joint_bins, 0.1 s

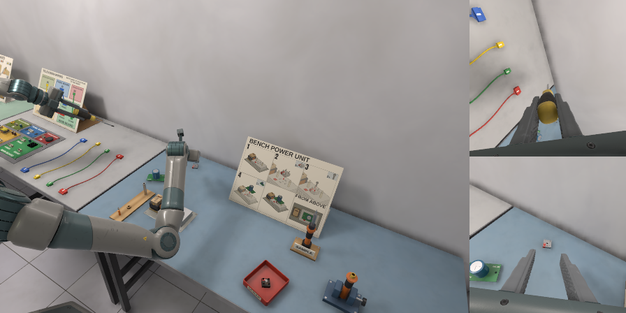R joints 41 37 -22 99 -134 74 6, 783 -309 135, 69 26 -68, 34 -94 0, 49. L joints 113 57 -117 117 -118 36 147, 700 224 260, 68 -40 -62, 62 -16 77, 29. Torso joints 731. Base. Camera -146 -926 938, 75 32 -58, 42 -90 5

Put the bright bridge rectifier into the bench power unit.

131 123 125 117 125 122 124 97 128 128 128 128 128 128 128 37 128 128 128 128
